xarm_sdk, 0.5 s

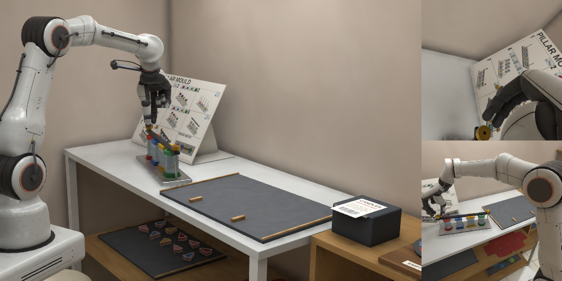R 703 63 944, 0 -2 -100, 87 49 -1, 33, tips 21 40 176, 33 94 178, 9 94 178, -14 57 93, -30 56 85. Base. Camera -880 -1125 1350, 84 49 -24, 51 -86 0
arm.set_servo_cartesian([703.4, 62.8, 943.8, -179.6, 0.8, 119.6])
arm.set_gripper_position(206)
arm.move_thumb(21.1, 39.5, 176.2)
arm.move_index(33.3, 94.0, 178.0)
arm.move_middle(8.6, 93.9, 177.8)
arm.move_ring(-14.0, 57.0, 93.5)
arm.move_little(-30.1, 55.6, 84.5)
base.move(0.0, 0.0, 0.0)

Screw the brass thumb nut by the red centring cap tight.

arm.set_servo_cartesian([704.6, 61.8, 938.9, -180.0, -0.2, 159.7])
arm.set_gripper_position(205)
arm.move_thumb(21.1, 39.7, 176.3)
arm.move_middle(8.6, 94.0, 177.8)
arm.move_ring(-14.1, 57.1, 93.5)
arm.move_little(-30.5, 55.3, 84.6)
base.move(0.0, -0.1, 0.0)
